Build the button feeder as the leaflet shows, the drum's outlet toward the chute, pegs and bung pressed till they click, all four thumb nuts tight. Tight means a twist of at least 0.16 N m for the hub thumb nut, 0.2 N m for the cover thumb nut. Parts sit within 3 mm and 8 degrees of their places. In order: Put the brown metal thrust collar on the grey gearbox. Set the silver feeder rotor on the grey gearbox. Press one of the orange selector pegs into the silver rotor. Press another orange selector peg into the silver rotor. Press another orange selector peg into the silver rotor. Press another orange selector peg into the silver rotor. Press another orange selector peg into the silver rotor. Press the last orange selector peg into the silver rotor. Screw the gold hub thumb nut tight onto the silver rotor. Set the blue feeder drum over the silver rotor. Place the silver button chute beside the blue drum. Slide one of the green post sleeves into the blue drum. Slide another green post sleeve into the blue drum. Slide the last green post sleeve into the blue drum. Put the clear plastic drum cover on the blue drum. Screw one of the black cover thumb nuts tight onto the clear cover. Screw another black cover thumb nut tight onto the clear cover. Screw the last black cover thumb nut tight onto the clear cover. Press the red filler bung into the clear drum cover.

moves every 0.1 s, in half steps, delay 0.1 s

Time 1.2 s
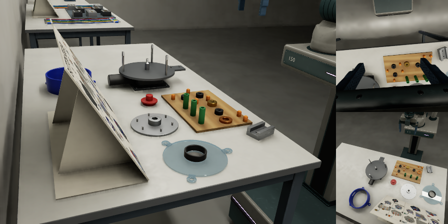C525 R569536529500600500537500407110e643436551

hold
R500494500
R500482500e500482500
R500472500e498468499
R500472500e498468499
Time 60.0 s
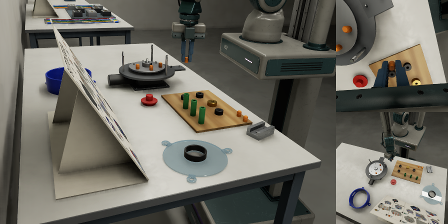C525 R514579535500600499600500505013e544442562

R432478576
R430492575
R430506575
R434524568
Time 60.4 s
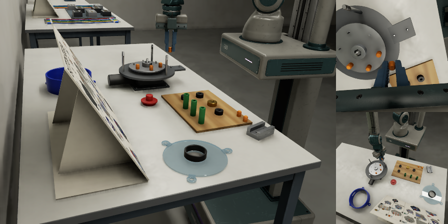C525 R499577552500600499600500505013e541444575

R443540557
R463546536
R481542517
R495524503
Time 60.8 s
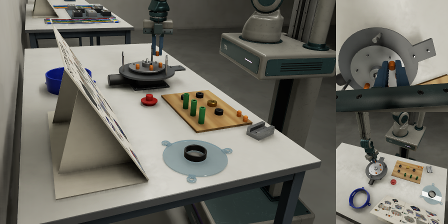C525 R490586560501600499600500505013e531452579

hold
hold
hold
hold
R498504500
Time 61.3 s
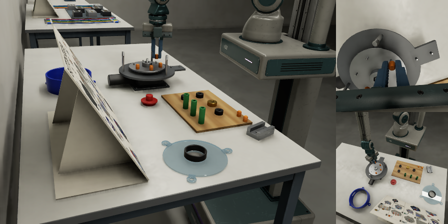C525 R490587560500600500600500505013e531452579

R496510499
R496510499
R498508502
R500506502
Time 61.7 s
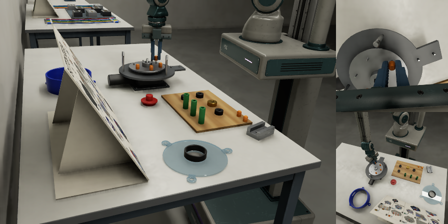C525 R490589560500600500600500505013e529454579

R500506500
R500506500
hold
R500506500
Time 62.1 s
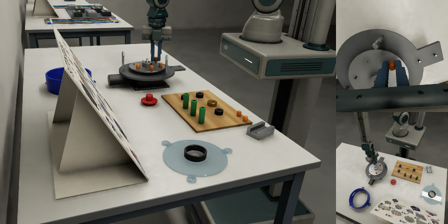C525 R490590561500600500600500505013e528454579

R500510500
R500512500
R500514500
R502516500
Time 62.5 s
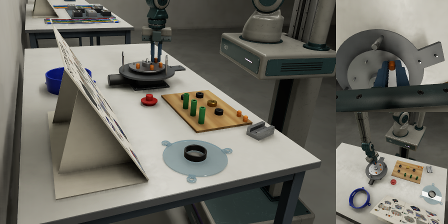C525 R490591561500600500600500505013e528455578

hold
hold
R500502500
R500500500
hold
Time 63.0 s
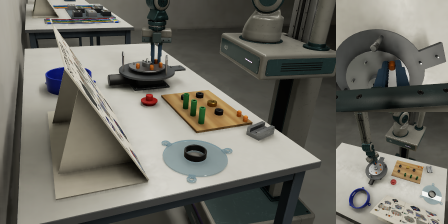C525 R490592561500600500600500505013e527456578

hold
R500500500500498500510
hold
R500500500500500500500
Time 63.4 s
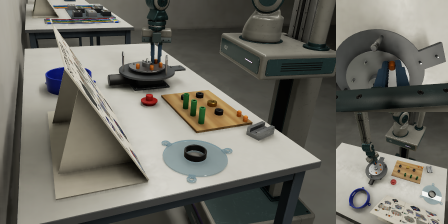C525 R490592561500600500600500506023e527456578

hold
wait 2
R500476500
R505452497
R517440483
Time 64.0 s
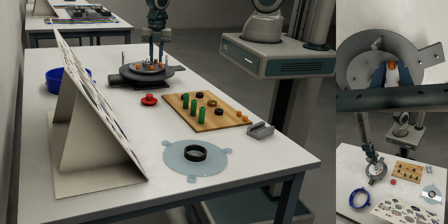C525 R490588560500600500600500506023e531452579

R531440463
R552446436500502500500
R570456415
R578470402
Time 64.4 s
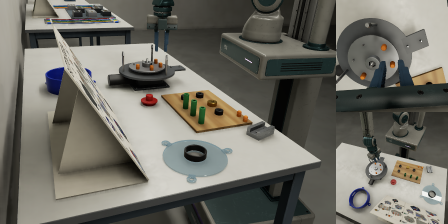C525 R499576550499600500600501505023e543443572

R580482400
R581492398
R581498396
R579506396
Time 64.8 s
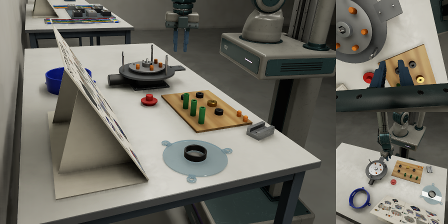C525 R516573528499600500600501505023e551439558

R579514396
R579520398
R577522398
R577526398
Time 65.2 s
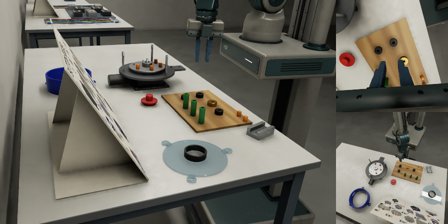C525 R534576505499600500600501505023e552441542

R577532398500498500500
R574540399
R574546403
R566556414
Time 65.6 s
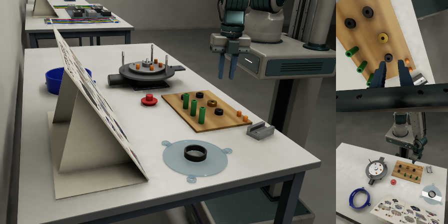C525 R551584483499600500600501505023e555448521

R555562428
R534560453
R516550478
R505528495
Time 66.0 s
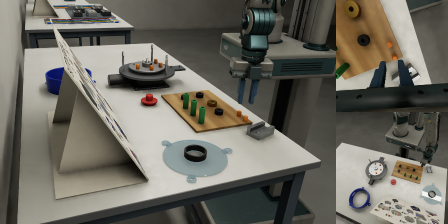C525 R561598470500600500600500505023e559458505

hold
R500500500500500500500
hold
hold
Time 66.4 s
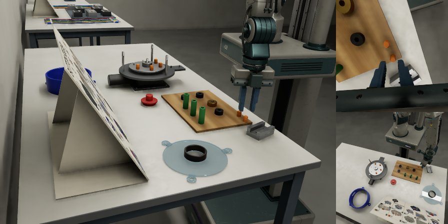C525 R561599470500600500600500505023e559459504

R502510502
R503520505
R502524502500500498500
R500524500
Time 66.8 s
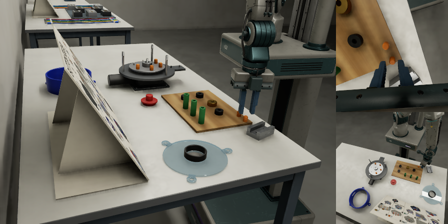C525 R562602470500600500600500505023e559462501

R500526500
R500522500
R500514502
hold
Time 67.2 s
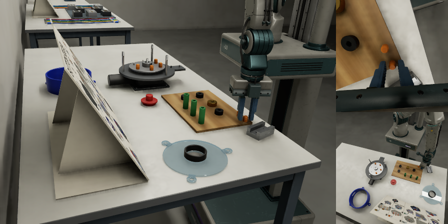C525 R562607470501600500600499505023e559465498

hold
R502498500500500500477
hold
R500500500
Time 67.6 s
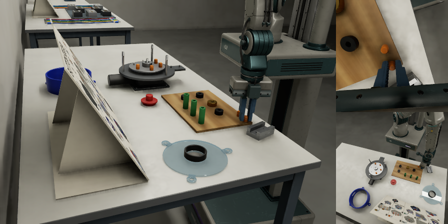C525 R562607470501600500600499505013e559465498

hold
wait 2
R497478504
R492454511
R475436528
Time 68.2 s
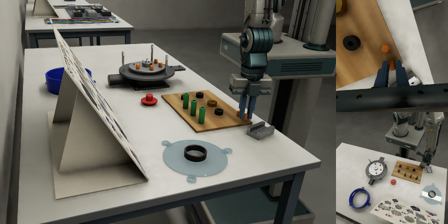C525 R561602471500600500600500505013e558461502

R455432547
R442438563
R437448572500502500500
R434456574
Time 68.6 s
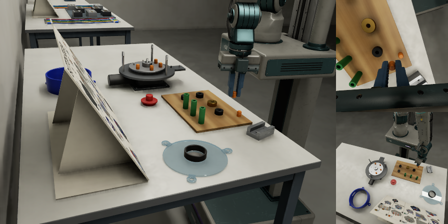C525 R549589484500600500600500505013e552450520

R432460576
R430464579
R428468579
R429472579
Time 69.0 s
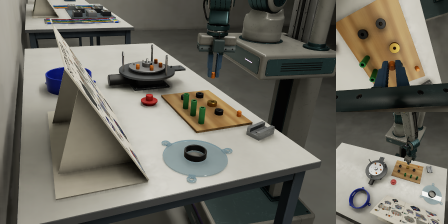C525 R532580503500600500600500505013e547444539

R429472579
R429474579500502500500
R428476579
R427480581
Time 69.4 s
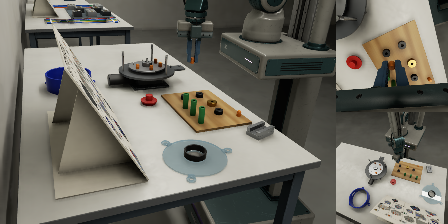C525 R518575518500600500600500504013e546442555

R427482581
R427486581
R427492583
R425498582
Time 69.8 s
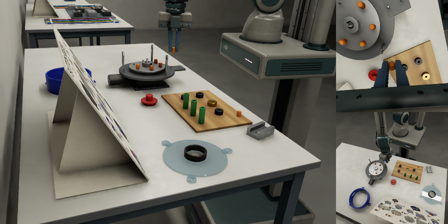C525 R502572535501600500600499504013e543443567

R425504582
R427514581500498502500
R430526577
R435540572
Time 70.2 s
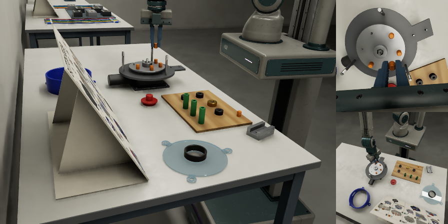C525 R486575553500600499600500505013e536448577

R442550563
R463550540502498502500
R482544519
R495526505
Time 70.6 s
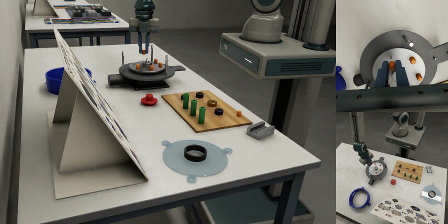C525 R477585563500600500600500506013e527457582

R500510500500500500500
hold
hold
hold
R500504498
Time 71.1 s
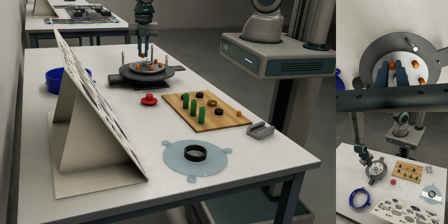C525 R477586563500600500600500506013e526457582

R501508496
R501510496
R500508498
R500506500
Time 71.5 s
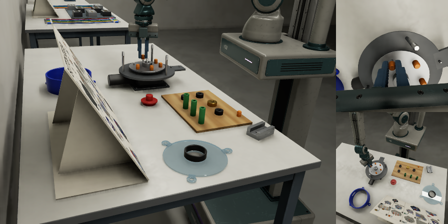C525 R477588562500600500600500506013e525458582

R500506502
R500506502
R500504500
R500506498
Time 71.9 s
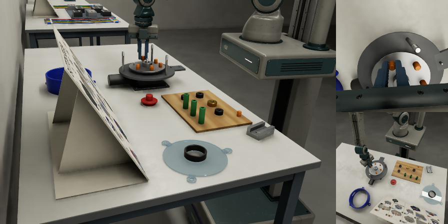C525 R477589562500600500600500506013e524459582

R500510498
R500512498
R500514498
R500516498
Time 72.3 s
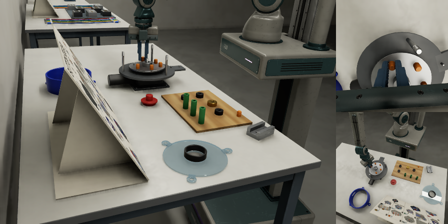C525 R477591562499600500600501506013e523460581

hold
R500512498500500498500
R500504498
R500500498
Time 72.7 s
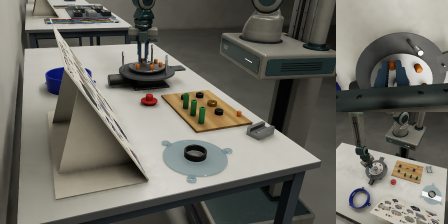C525 R477592562500600500600500506013e523461581

hold
R500500498
hold
hold
